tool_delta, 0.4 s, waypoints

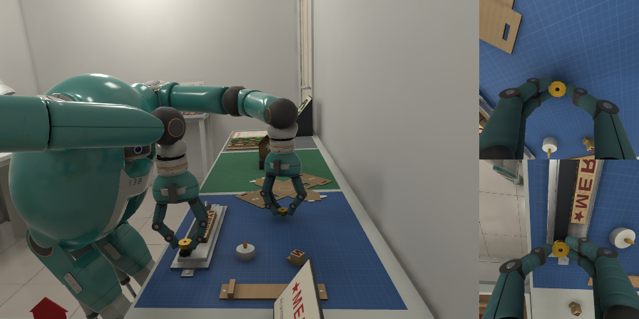R -134 331 624, 3 100 2, 100 -3 5, 19, tips 0 -18 146, 12 17 146, -12 18 147. L 87 345 782, -1 100 0, 88 1 -47, 19, tips 0 18 145, 12 -18 146, -12 -18 147. Base. Camera 379, -2 26 96, 100 6 0

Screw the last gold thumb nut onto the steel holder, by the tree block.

R501502500499498585485t500508497i500496498m500492497 L495467452475486472485t500489496i500507498m500510497
